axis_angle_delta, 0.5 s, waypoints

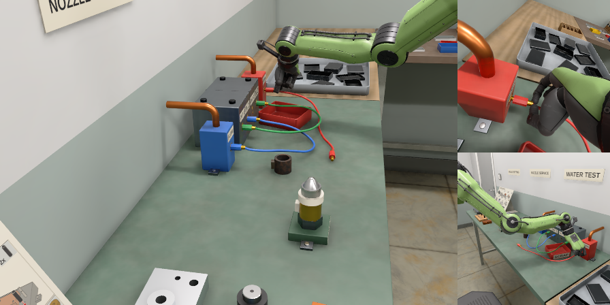R 528 -577 905, 27 2 -96, -29 -95 -10, 0, tips 18 40 106, 21 55 108, 7 45 63, -11 43 56. Base. Camera 457 851 1417, 15 -88 -45, -99 -14 -5

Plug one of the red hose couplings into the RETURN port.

position: 0.5 0.0 0.1; rotation: -0.04 -0.76 0.65 0.8; gripper: 0.1; thumb: 0.1 0.9 -0.6; index: 0.0 -0.9 -0.5; middle: 0.0 0.0 0.2; ring: 0.0 0.0 0.1
base: 0.0 0.0 0.0
